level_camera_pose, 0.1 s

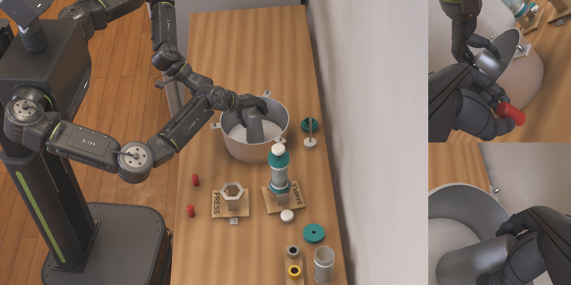R -18 1304 1336, 27 96 -6, 72 -16 67, 55, tips 13 6 105, 18 73 105, 4 74 106, -10 71 102, -23 73 92. L -157 1311 1414, 24 97 -5, -82 23 53, 13, tips 12 -25 104, 20 -53 105, 5 -49 105, -9 -36 47, -18 -35 42. Camera 2223, -8 72 69, 99 10 0
R495826584527596494572484567055t500500500i500500500m500500500r500500500l500500500 L461828603524597495418523553013t500500500i500500500m500500500r500500500l500500500

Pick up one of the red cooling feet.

R495824584527596494572484567061t500496500i500503500m500502500r500505500l500504499 L461828603524597495418523553001t501491498i499505499m500504499r500499500
